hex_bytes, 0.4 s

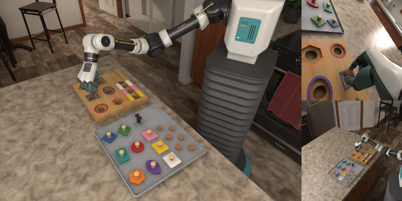R -269 598 783, 0 100 0, -23 0 -97, 8, tips 15 31 124, 16 61 125, 7 45 63, -10 42 56, -22 42 51. Base. Camera 662, -1 64 77, 100 1 0

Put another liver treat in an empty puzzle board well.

78C7EF90E800800800FFF800800800800800800800800800800800800800800800800800800
